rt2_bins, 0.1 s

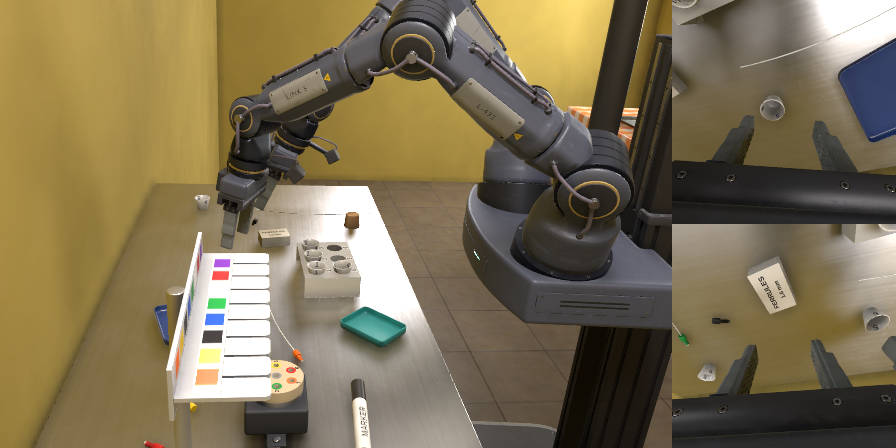R 588 -95 103, 41 0 -91, 0 100 0, 56. L 620 65 91, 16 -4 -99, 26 97 0, 62. Base. Camera 463 1118 564, -2 -92 -39, -100 0 5

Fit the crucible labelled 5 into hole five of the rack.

0 140 115 128 128 129 123 119 131 123 123 128 129 125 111 128 128 128
